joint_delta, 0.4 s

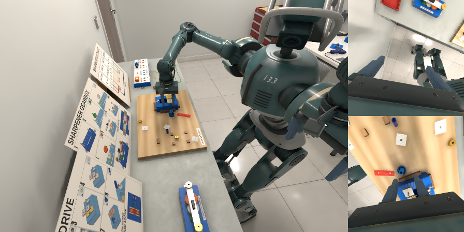R joints 112 55 -116 112 -81 79 -18, 423 -247 101, 0 0 -100, 95 -31 0, 42. L joints 32 127 4 124 139 -101 29, 231 347 335, 0 0 -100, 0 -100 0, 110. Torso joints 376. Base. Camera 595 513 706, -19 -72 -67, -95 29 -5

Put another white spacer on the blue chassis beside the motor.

R440344500416496437747500 L501499498503499502501500 T501 B500500500
